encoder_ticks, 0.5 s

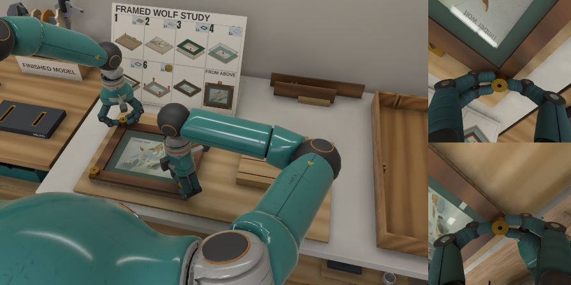R joints 86 41 -66 113 77 -95 -139, 399 -44 842, 0 0 -100, -68 -73 0, 15, tips 0 -18 129, 12 15 129, -12 14 129. L joints 127 42 -136 74 -44 51 156, 588 196 840, 0 1 -100, -59 81 1, 16, tips 0 18 129, 12 -14 130, -12 -15 130. Torso joints 434. Base. Camera -155 -275 1636, 66 18 -73, 24 -97 -2
3031,2513,1299,3334,2922,968,472,15,0,-18,129,12,15,129,-12,14,129,3487,2531,496,2892,1545,2629,3828,16,0,18,129,12,-14,130,-12,-15,130,434,0,0,2048

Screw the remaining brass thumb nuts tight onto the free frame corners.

3032,2513,1300,3338,2925,966,475,1,0,-13,127,12,9,127,-12,9,127,3489,2532,496,2893,1545,2629,3829,1,0,12,127,12,-7,126,-12,-9,127,434,0,0,2048
